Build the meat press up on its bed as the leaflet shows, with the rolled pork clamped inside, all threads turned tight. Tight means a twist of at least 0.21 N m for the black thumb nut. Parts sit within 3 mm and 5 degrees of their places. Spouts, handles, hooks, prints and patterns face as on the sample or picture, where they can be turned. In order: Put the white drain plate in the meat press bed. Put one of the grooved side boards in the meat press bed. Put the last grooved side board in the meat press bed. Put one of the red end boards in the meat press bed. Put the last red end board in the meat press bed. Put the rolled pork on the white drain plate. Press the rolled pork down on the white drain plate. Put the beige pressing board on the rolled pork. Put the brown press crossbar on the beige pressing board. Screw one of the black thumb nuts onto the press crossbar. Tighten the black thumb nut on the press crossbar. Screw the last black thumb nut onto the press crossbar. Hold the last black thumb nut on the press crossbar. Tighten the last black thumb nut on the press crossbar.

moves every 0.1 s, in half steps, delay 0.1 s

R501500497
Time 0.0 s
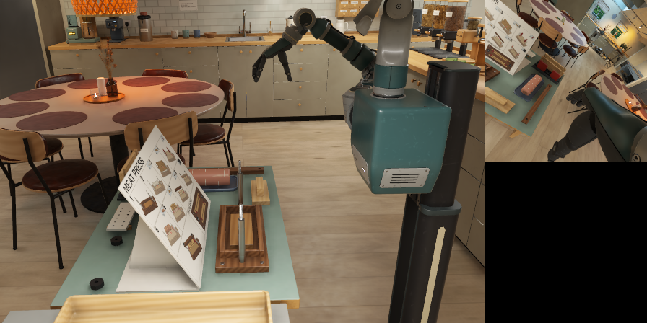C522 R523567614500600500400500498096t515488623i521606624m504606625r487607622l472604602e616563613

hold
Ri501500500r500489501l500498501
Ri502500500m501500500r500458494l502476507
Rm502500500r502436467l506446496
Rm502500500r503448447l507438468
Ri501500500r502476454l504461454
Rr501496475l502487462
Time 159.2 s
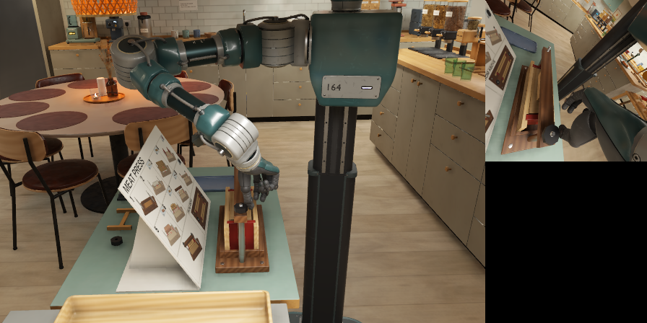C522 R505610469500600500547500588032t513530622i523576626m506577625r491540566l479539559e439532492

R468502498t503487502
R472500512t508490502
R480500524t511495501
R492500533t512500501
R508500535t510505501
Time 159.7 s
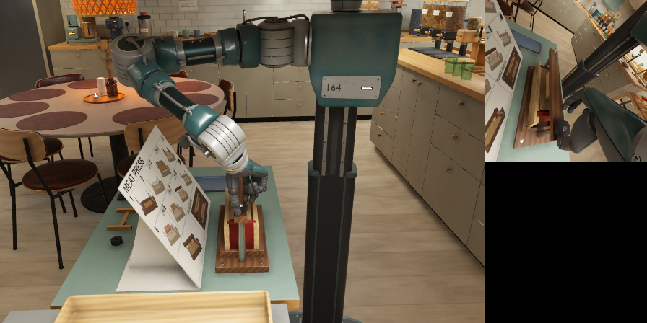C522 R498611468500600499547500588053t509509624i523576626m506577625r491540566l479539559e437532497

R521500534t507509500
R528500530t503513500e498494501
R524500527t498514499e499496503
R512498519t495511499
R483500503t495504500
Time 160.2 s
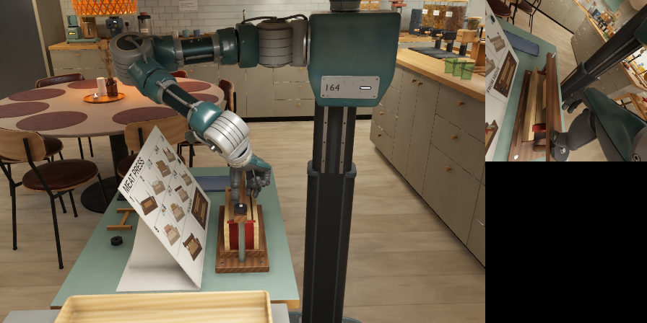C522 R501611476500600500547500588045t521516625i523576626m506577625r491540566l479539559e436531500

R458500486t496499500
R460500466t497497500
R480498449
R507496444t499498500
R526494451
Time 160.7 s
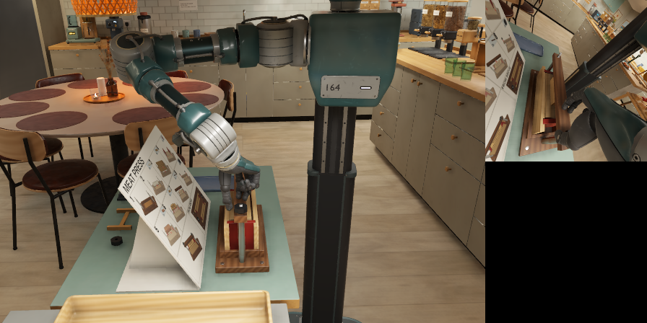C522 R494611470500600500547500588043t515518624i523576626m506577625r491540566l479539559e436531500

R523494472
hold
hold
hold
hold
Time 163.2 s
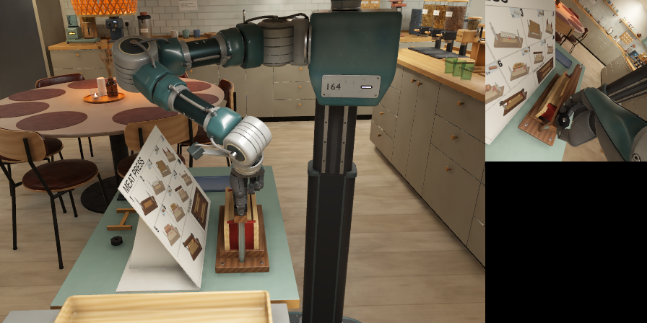C522 R497610463500600500498500600025t515526625i524566626m506567626r491540566l479539559e442532482

R502500499498542501500t502513496i498492497m500495497r500501498l500501498e489496528
R502500499498560501500t504523491i497488494m500491494r500500497
R500498500500580500500t504525491i497486495m500489495l501500497
R501498502499592498500t504526491i497483494m500486494r500500497l501500498
R501498502499588498500t504525492m500487495r500500497l501500498
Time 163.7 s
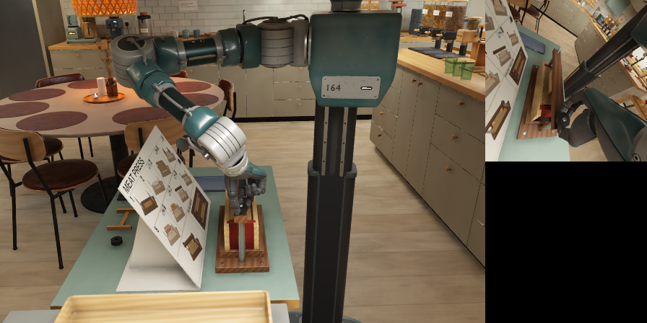C522 R497610463500600500550500587023t514529624i524566626m506566625r491540563l479540557e438531492

R502498503500576500500l500500498
R504498502500562500500r499500497l500500498
R504498502498550501500
R503498501498542501500t506523493i498486496m499489496r500500497l500501498
R503498501499536498500t506518495i498488497m499491497r500501497l500501498
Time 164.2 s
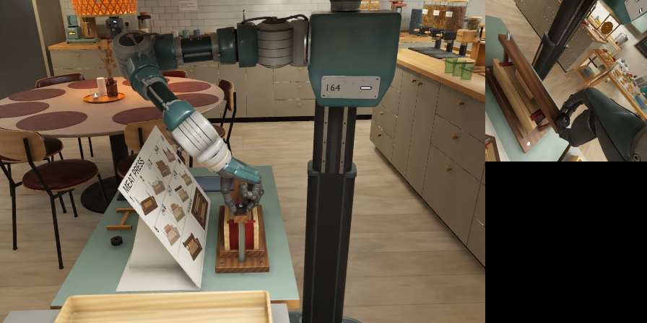C522 R497610463500600500589500546022t513528624i524565625m507566625r490540560l479540554e435531510

R501498502499528498500l500501498
R502498503500520500500l500501498
R504500502500510500500i498487496r500501499
Rt505521493i498486495m500490496
Rt506524492i498485495m500489496r500502499
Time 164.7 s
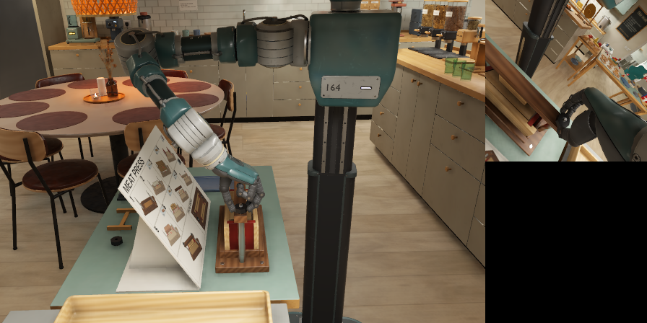C522 R497610463500600500597500524023t514527624i524565626m506565625r490541556l478541551e435530516

Rt506527491i498484495m500488495
hold
Ri497484495m499488495
Rt506527490
R502500503
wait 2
R502500503500514500500
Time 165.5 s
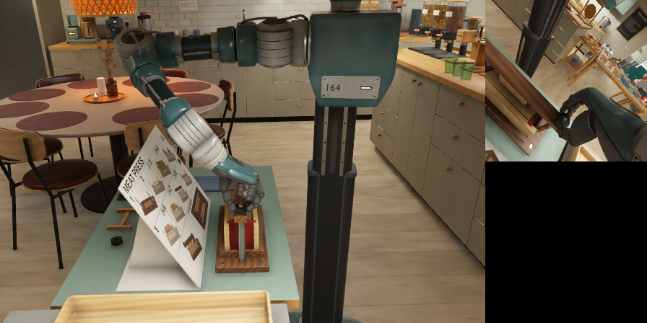C522 R497610463500600500597500525022t514528624i525565626m506565625r490543556l478541551e435530517

R502500503500528500500
R502500503498538501500
R502500503500542500500
R502500503500544500500t508526490
R502500503500544500500
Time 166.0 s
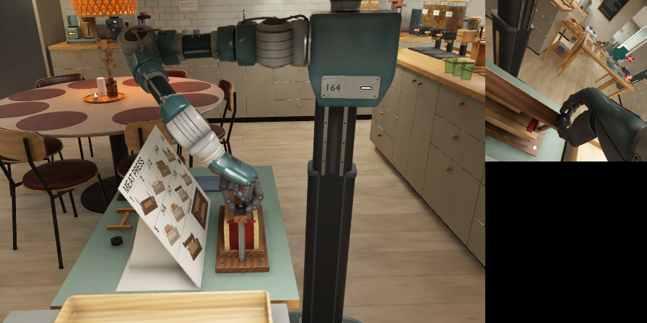C522 R497610463500600500600500496022t513528624i525565626m506565625r490543556l478541551e435529524

R504500502500542500500
R504500502500540500500
R502500503500536500500
R502500503500530500500
R504500502500524500500t511526491i497484494
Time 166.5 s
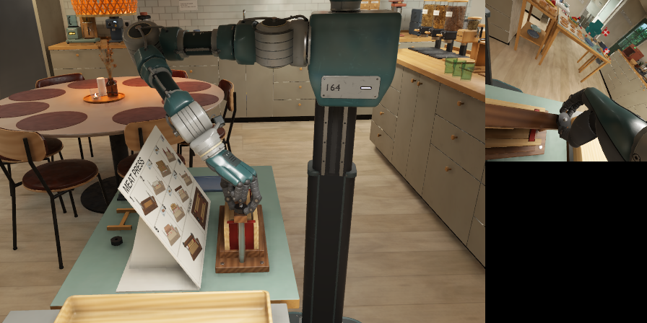C522 R497610463501600500592499462022t512528624i525565626m506565625r490543556l478541551e436527533

R504498502500518500500
hold
Rt513527491
hold
hold
R502500503498512501500t514527490i496484495
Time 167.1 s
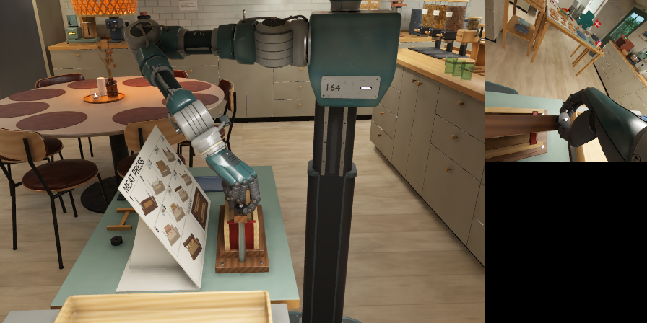C522 R497610463501600500588499453022t512528624i525564625m506565625r490543556l478541551e437527535

R504500502498522501500
R504498502500528500500
R504500502500528500500
R504500502500526500500t515527490i497483494
R504498502500524500500
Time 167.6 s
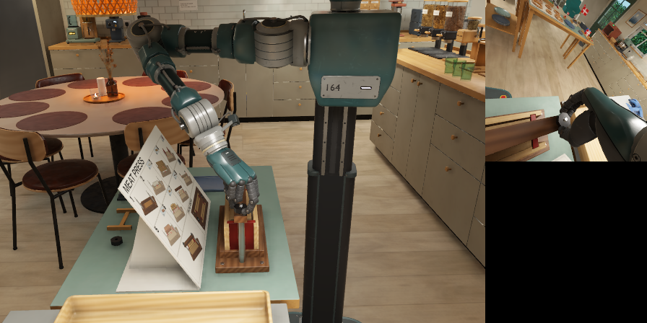C522 R497610463501600499578499437022t511528624i524564626m506565625r490543556l478541551e437526538

R504500502500518500500
R504500502500514500500t517527490
hold
hold
hold
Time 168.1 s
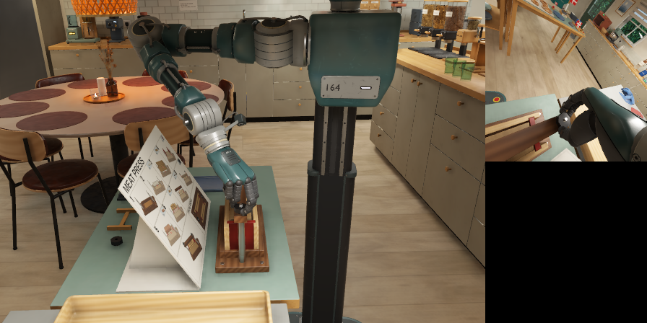C522 R497610463501600500570499429021t511528624i525564626m506565625r490543556l478541551e438525539

Rt509514497i498491498m500493498
Rt499500500i500499500m500499500
Rt500499500i500501500m500501500
R502500503t501499500i500502500m500502500
R502500503501494502500t502498500i500503500m500502500
R501500502501484502500t502498500i500503500m500502500
R503502501500462500500t503492500i499510499m500508499r500500503l500500502
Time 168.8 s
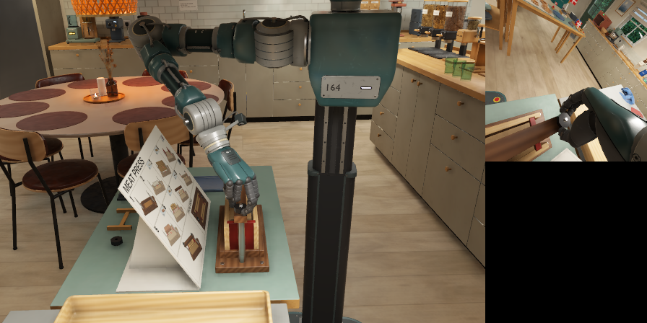C522 R498610464500600500571500430027t510526624i525567626m506568626r490543556l478541551e438525539

R503500501500442500500t503492500m500511499r500499504l500499503
R503500498500428500500t503494500r500498507l501498506
R503498498500418500500m500502500l500499504
R503498498500414500500r499500504l500500502
R504498500500416500500i499500500r500500502l500500502
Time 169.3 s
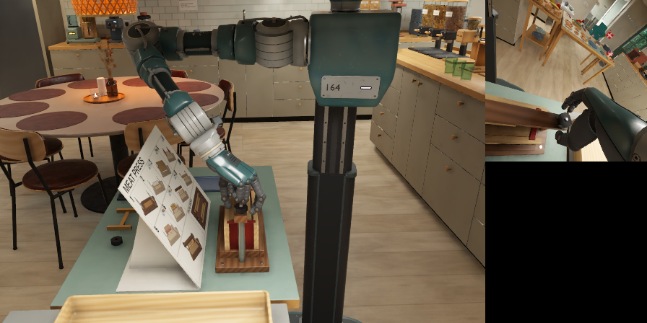C522 R497610464500600500595500469045t514518624i524576625m506579625r490541561l479540555e436528529

R503500501500424500500r500500502
R503500501500438500500
R503498501500462500500r500500502l500500501
Rr500499501l500500501
Rt501500500
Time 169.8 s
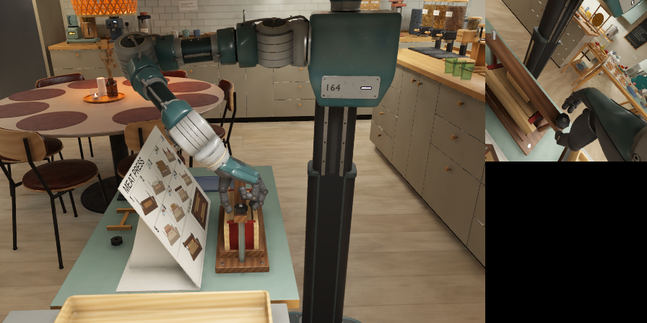C522 R498610463501600500593499537044t514517624i524576625m506577625r490541565l478540558e435532514

R501500502498500501500
Rl501499501
R503500501500500500500
Rt500501500i500499500m500499500
R501500502500498500500t500507500i500493500m500493500
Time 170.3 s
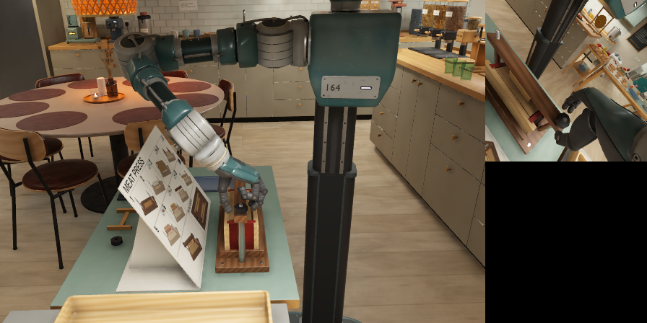C522 R497610463500600500593500538044t515517624i523576625m506577625r490540566l479539559e435532513

R501500502500494500500t500511500i500489500m500489500
R501500502501498502500t500511500i500489500m500489500
R504500502501504502500t500510500i500489500m500489500
R503498501500514500500t500504500i500499500m501500500
R501498502500522500500t501507498i499497499m500497498r500501499l500500499
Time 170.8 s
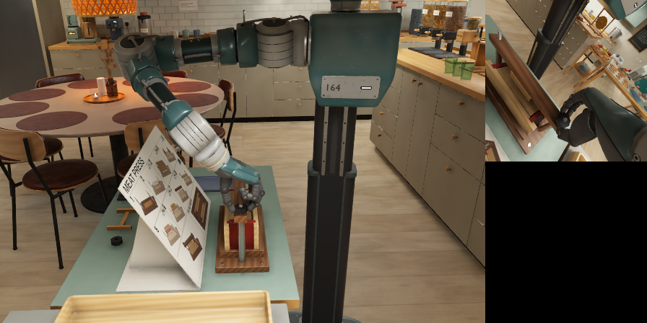C522 R497610463500600500592500538025t515526625i524566626m506567626r490540566l479539560e435533513

R500500500500534500500t502518494i498493497m500493496r500500497l500500498
R503500501500546500500t504525491i498487496m499487495l501500497
R504498502498556501500i498487496r500500497
R504498502498560501500t506524491i498485495m499486495r500500497l501501497
R504498502500554500500t509524492i498486496r500500497
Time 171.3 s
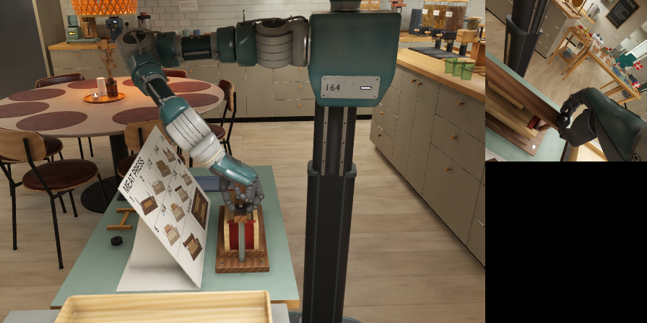C522 R497610463500600500600500504022t511529623i524566625m506566625r490540563l479539557e435530522

R503498501500546500500t512524492r500500497l500500498
R503498501498538501500t515525492i497489497r500500497l500500498
R503498501498532501500t517525491l500500498
R503498501500526500500
R502498499500520500500t520526491i497489496r499501498l500501498
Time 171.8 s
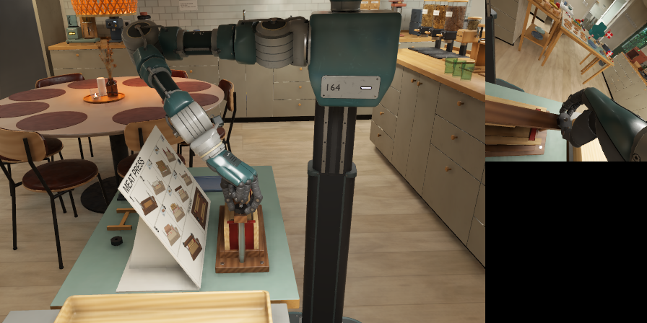C522 R498610463500600500594500466020t505529623i525563625m506566625r491540559l479540553e436527532

R503498501500514500500
Rt521526491m499485494e503502517
Rt522526490r500501499l500501499
hold
Rt518523492i497490496m500488495
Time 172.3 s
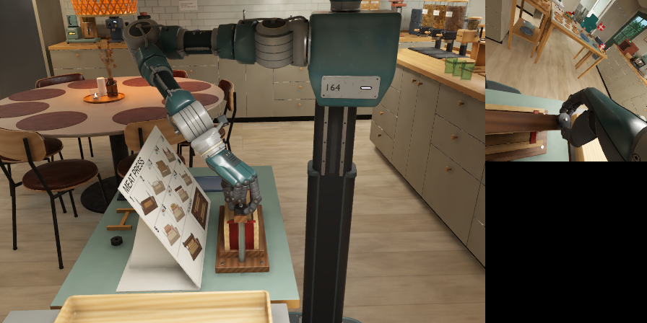C522 R498610463501600501590500457021t506529623i525563625m506566625r490541557l479541551e436526533

Rt508509498i498495498m500495498
R502496503t499499500i500499500m501500500r500499500l500499501
R502494503t500499500i500501500m500501500
R501490502t500498500i500501500m500502500
R501480502498502501500t501498500i500502500m500502500
R503466501t501495500i500504500m500504500r500500501
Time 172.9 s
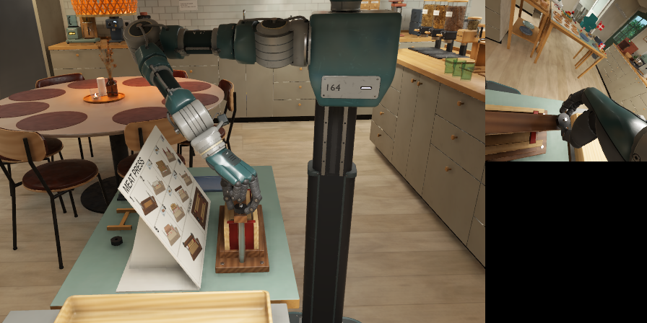C522 R497609463501600501590500457025t505527623i525566625m506568626r490540557l478540552e436526534

R498448497t505490501i499510500m500509500r500499502l501499502
R491436489t507486501i499515500m500514500r500501505l501499505
R470438471t507484501i499518500m500517500r500500505e502504511
R452446452t505484501i499516500m500515500r500499504e499510494
R430454437500498500500m500508500r500500502l500500502
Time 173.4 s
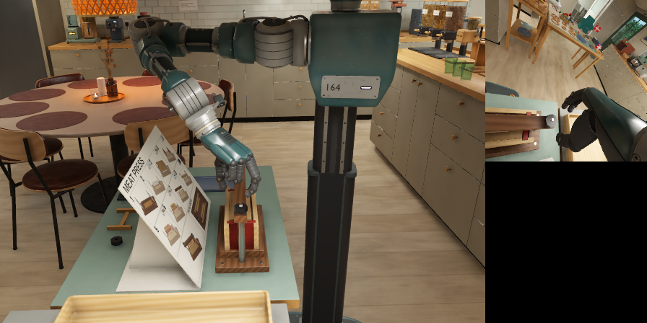C522 R494596460500600500590500456054t512513624i525581625m506583626r490540561l479539556e437525539

R416462430r500500502l500500502
R406466429500498500500r500500502
R400466435t501500500r500500502l500500502
R396468447501498502500r500500502
R392468459
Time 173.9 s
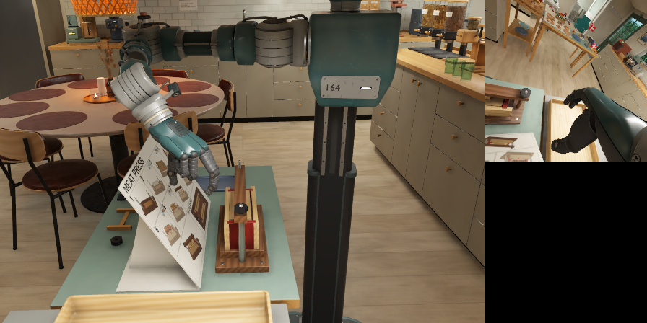C522 R471585442501600500591499458074t514502625i524591625m506591626r490540565l478539559e435527529

R389474480499498503500
R386480503498498501500
R390488531500498500500
R397492555501498502500
R412498578501496502500
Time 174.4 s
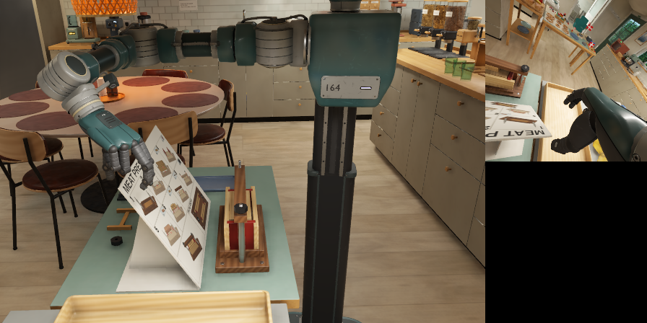C522 R440579438501600500591499460073t515502625i524591625m506591626r490540566l478539559e435527524

R426502593
R441516598
R454534597501498502500
R466560589
R476582579
